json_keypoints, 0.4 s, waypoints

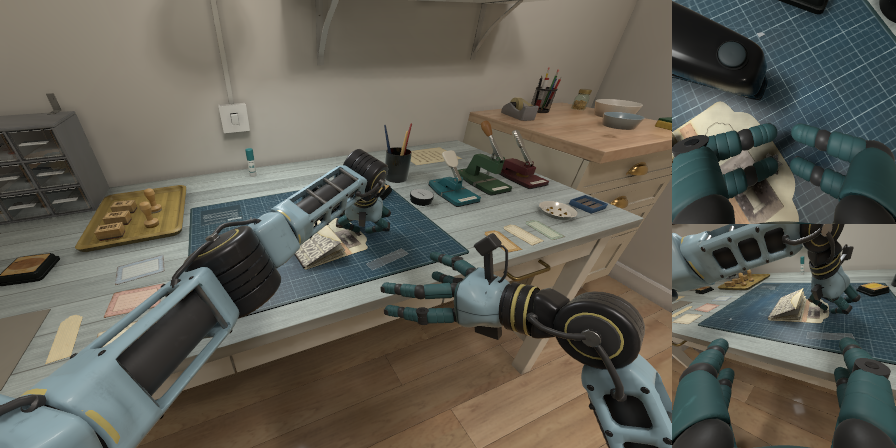R 510 61 89, 34 87 -34, 91 -40 -10, 112, tips 19 -66 131, 19 66 131, -19 66 131, -19 -66 131. L 743 231 11, 47 13 -87, 27 -96 0, 11, tips 19 14 109, 19 -14 109, -19 -13 108, -19 14 109. Camera 135 36 426, 77 34 -54, 41 -91 0
{"right": {"points": [468.5, -43.9, 130.7, 449.6, 87.1, 95.8, 569.8, 34.8, 82.9], "thumb": [18.6, -65.9, 131.1], "index": [18.6, 65.7, 131.2], "middle": [-18.6, 66.1, 131.4], "ring": [-18.6, -65.8, 131.2]}, "left": {"points": [687.2, 214.9, 115.6, 747.6, 215.7, 10.7, 739.0, 245.9, 10.7], "thumb": [18.6, 14.0, 108.9], "index": [18.6, -13.6, 108.8], "middle": [-18.6, -13.4, 108.4], "ring": [-18.6, 14.0, 109.0]}}

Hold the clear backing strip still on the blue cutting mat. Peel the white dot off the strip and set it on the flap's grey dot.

{"right": {"points": [468.7, -43.9, 130.5, 449.8, 87.1, 95.5, 570.0, 34.9, 82.7], "thumb": [18.6, -65.8, 131.2], "middle": [-18.6, 66.0, 131.5], "ring": [-18.6, -65.7, 131.2]}, "left": {"points": [687.4, 215.6, 130.6, 747.8, 216.5, 25.7, 739.3, 246.4, 25.8], "thumb": [18.6, 13.4, 108.5], "index": [18.6, -12.9, 108.6], "middle": [-18.6, -13.8, 109.3], "ring": [-18.6, 14.1, 109.0]}}
